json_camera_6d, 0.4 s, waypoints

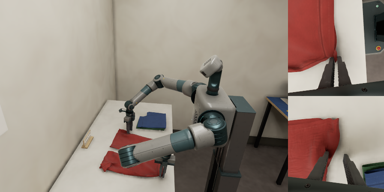R -131 316 1783, -3 91 42, 41 -37 83, 43. L 121 537 1331, -10 90 43, 99 13 -5, 10. Base. Camera 1869, 3 -91 -42
{"right": {"position": [-0.131, 0.316, 1.783], "rotation": [-0.913, -0.193, 0.359, 0.407, -0.374, 0.834], "gripper": 0.043}, "left": {"position": [0.121, 0.537, 1.331], "rotation": [0.104, -0.416, 0.903, 0.990, 0.135, -0.052], "gripper": 0.010}, "base": [0.000, 0.000, 0.000]}

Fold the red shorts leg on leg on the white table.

{"right": {"position": [-0.135, 0.331, 1.780], "rotation": [-0.913, -0.194, 0.359, 0.407, -0.374, 0.834], "gripper": 0.043}, "left": {"position": [0.121, 0.537, 1.331], "rotation": [0.105, -0.416, 0.903, 0.990, 0.134, -0.053], "gripper": 0.006}, "base": [0.000, 0.000, 0.000]}
